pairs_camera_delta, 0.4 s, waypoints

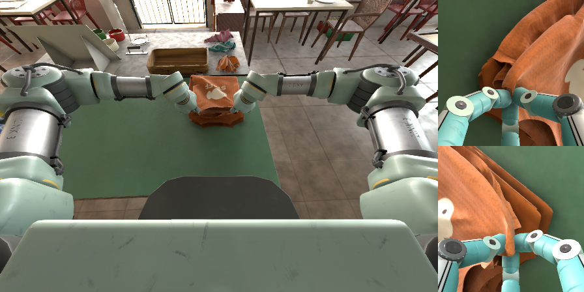R 89 -176 681, -11 2 99, 5 100 -2, 2, tips 0 -10 143, 8 4 143, -7 4 142. L -125 -174 679, 6 2 100, -3 -100 2, 0, tips 0 9 145, 5 -4 144, -5 -4 143. Base. Head 0 58. Camera 1388, 0 -53 -85

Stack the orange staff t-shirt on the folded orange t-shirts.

R: position x=+0 y=+7 z=+6 rotation rx=+1.3 ry=+0.0 rz=+0.0 grip=+21 thumb thumb_x=+0 thumb_y=+22 thumb_z=-15 index index_x=-29 index_y=-16 index_z=-25 middle middle_x=+27 middle_y=-16 middle_z=-24 | L: position x=+0 y=+7 z=+7 rotation rx=+1.5 ry=-0.1 rz=+0.0 grip=+31 thumb thumb_x=+0 thumb_y=-25 thumb_z=-17 index index_x=-29 index_y=+18 index_z=-28 middle middle_x=+29 middle_y=+18 middle_z=-28 | base forward=+0 left=+0 turn_left=+0.0 | head pan=-0.2 tilt=-0.1
